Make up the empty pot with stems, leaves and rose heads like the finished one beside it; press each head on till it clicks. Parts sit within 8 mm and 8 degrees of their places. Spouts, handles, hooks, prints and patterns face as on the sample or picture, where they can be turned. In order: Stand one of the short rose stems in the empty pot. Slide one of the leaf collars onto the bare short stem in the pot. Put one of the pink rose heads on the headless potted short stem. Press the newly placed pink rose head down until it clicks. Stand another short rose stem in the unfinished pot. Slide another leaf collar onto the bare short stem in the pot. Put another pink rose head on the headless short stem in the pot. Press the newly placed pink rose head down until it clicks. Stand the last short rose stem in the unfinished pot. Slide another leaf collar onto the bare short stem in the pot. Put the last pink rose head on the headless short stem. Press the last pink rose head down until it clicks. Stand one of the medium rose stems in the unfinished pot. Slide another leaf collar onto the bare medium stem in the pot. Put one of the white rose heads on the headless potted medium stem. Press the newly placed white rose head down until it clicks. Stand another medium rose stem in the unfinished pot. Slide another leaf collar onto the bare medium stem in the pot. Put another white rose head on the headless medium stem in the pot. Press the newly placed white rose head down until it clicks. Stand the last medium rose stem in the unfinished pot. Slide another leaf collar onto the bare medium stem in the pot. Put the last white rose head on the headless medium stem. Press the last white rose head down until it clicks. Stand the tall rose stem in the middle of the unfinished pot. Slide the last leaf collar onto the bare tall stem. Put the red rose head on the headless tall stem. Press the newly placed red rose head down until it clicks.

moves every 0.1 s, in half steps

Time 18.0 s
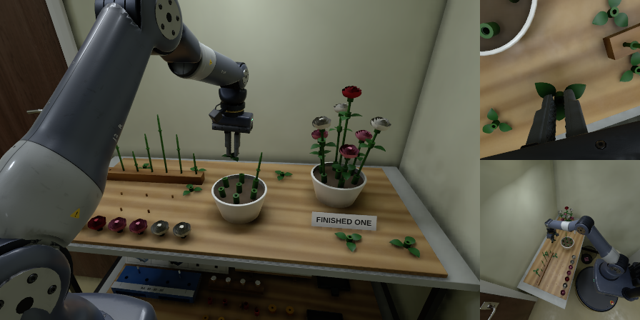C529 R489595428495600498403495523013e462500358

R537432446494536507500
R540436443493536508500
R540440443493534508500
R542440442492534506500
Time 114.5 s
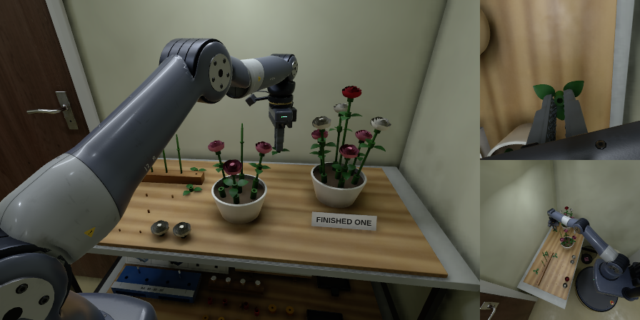C529 R523590429499600494497506600012e479519361

R461406471491532500500
R455410468489532500500
R449412464488532499500
R448416462490532498500
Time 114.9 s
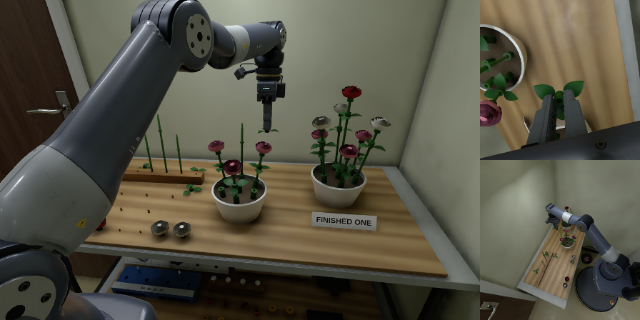C529 R513570422498599487521513597012e473506357

R445418461490532498500
R444422459489532496500
R445428461491530495500
R451442465495522498500
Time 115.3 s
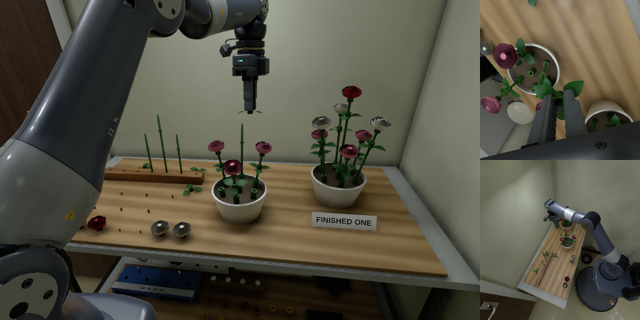C529 R502554415498598482543517589012e465493350

R463462471496512500500
R478488479
R487506486
R497510493
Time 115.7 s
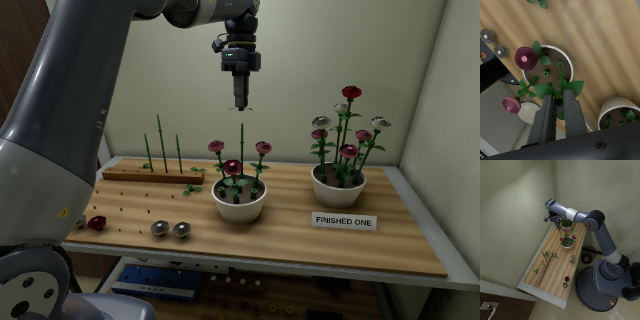C529 R497552411497598480546519587012e462488346

hold
hold
R499498498
R499500498
R501514497498502501500
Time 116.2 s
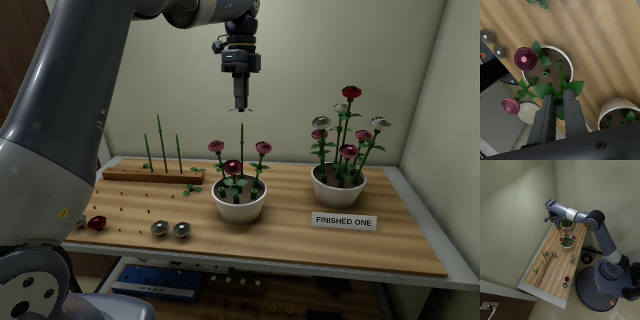C529 R497553411497598480546519587012e462488346

R503528497
R503532497
R500526496501500502500
R498518495
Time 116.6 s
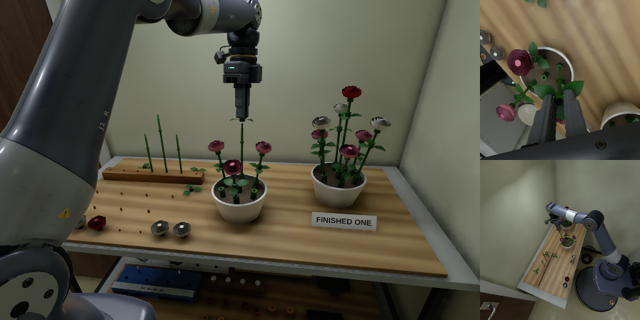C529 R498560410495598479546520586012e462489347

R498512495500500500500
R498506496
hold
hold
hold
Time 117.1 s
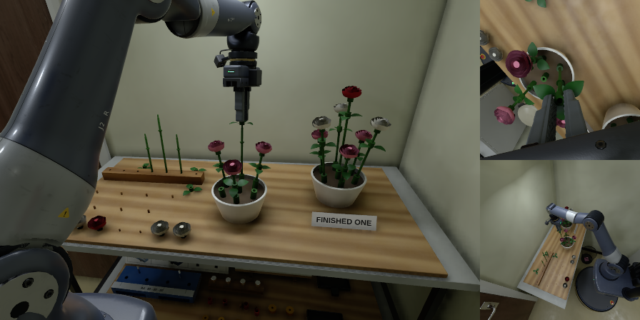C529 R497561410496598479546520586012e462489347

R499514494
R499532492
R500542489
R500542489
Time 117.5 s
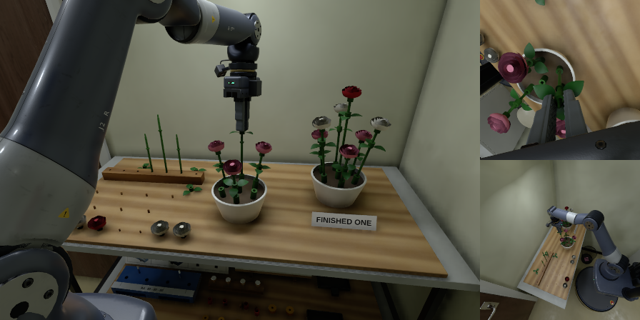C529 R497568408496598479546520586012e462489347

R499532492
R498520495
R498508496
R500502496500500500512
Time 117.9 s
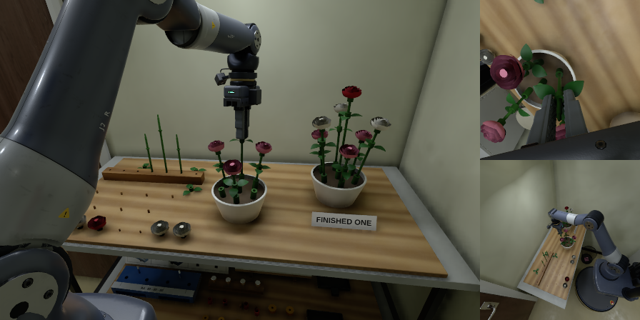C529 R497572408496598479546520586012e463489347

R501498497
hold
hold
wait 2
R499480503
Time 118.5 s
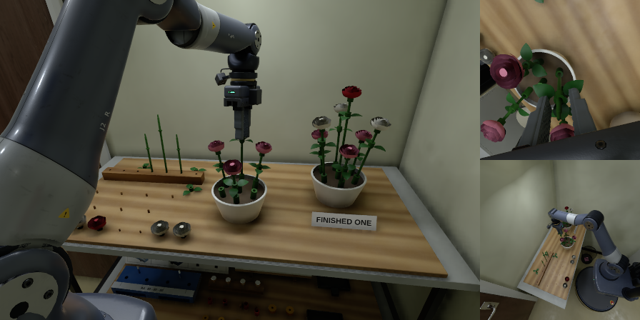C529 R497572408496598479546520586024e463489347

R501458506
R500438511
R500430509
R486442493500498500500
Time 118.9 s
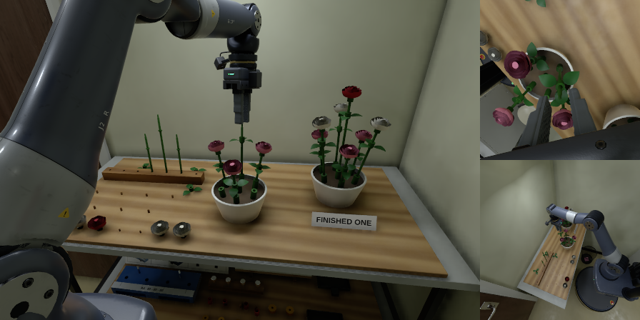C529 R497560410496598479546520586024e462489347

R470464472503496501530
R452490447505490502500
R440510430507484501500
R433522423509482500500
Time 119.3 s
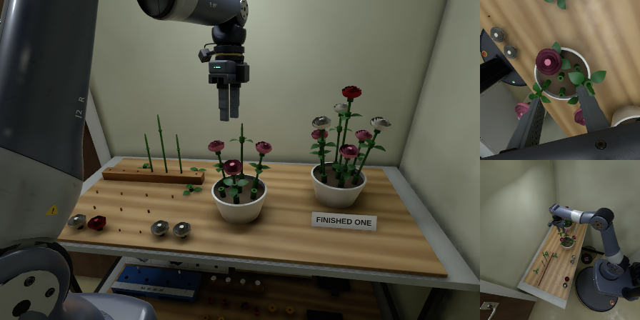C529 R488557400496598482540518590046e455478336

R433530423510482502500
R437536423508482503500
R438544425507480501500
R441552432509480500500
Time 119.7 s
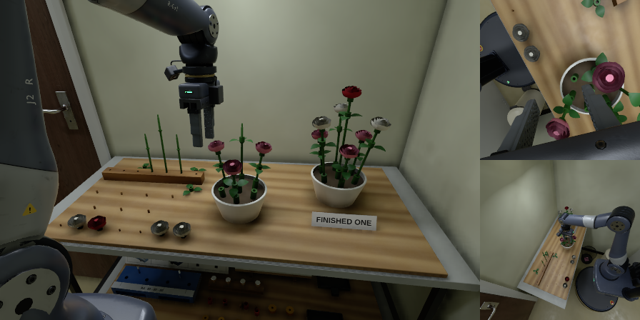C529 R474565384498599489526512596054e446469320

R447562436509480500500
R455574443507482501500
R460584454507482501500
R469594466509480500500
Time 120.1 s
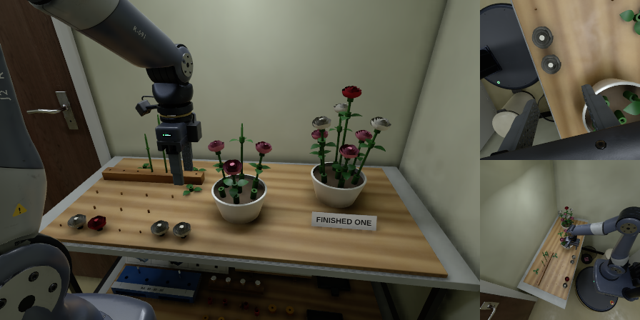C529 R463581372499600495512505599054e442467314

R478598475508480499500
R486592484506486499500
R494580492504490500500
R498560496
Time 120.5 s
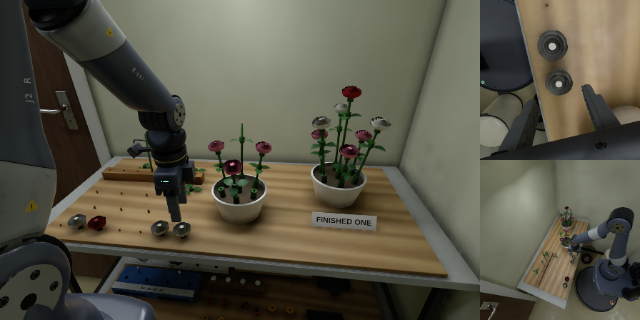C529 R460599368500600499501501600054e445471324

R499536498502498499500
R500516500
hold
hold
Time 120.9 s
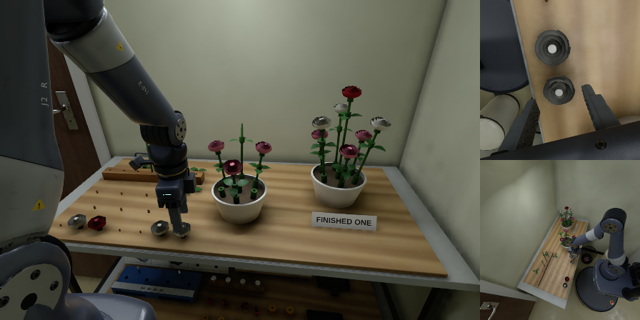C529 R460606368500600500499500600054e446473328

hold
hold
hold
R502500499
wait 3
R499514498
R497528497
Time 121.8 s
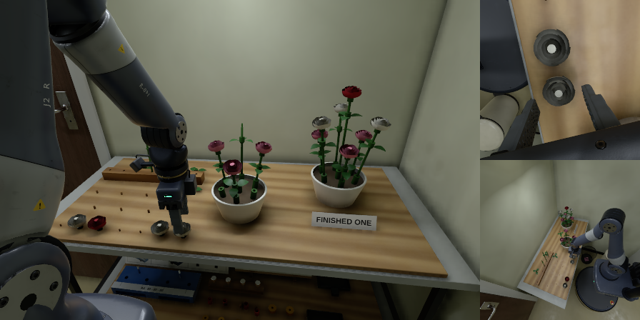C529 R460607368500600500499500600054e447473329

R497536499
R499536498
R502526499
R502516499
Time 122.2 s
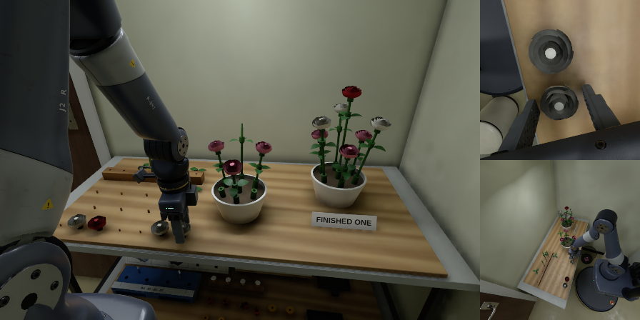C529 R459614368500600500499500600054e449477336

hold
hold
R499500498500500500478
R499500498
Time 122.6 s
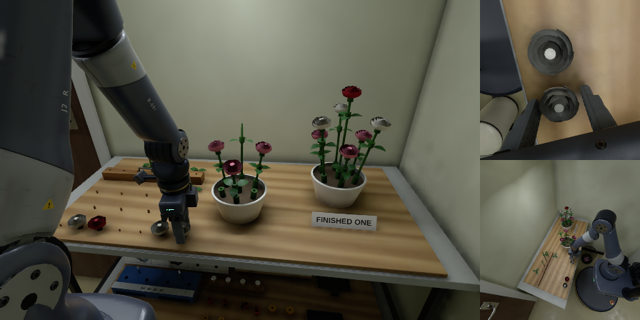C529 R459615368500600500499500600046e449478337

hold
hold
hold
hold
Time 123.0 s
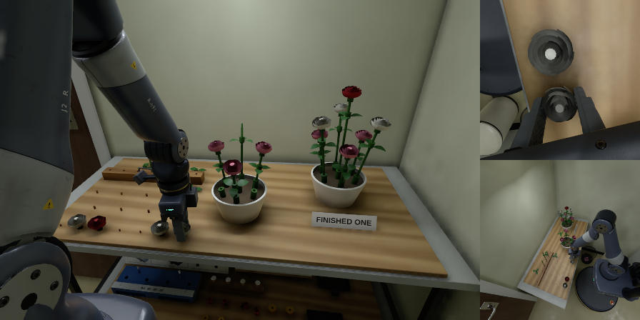C529 R459615368500600500499500600035e449478337

hold
hold
R500478500500500500497
R500454500
R503426501500498500500
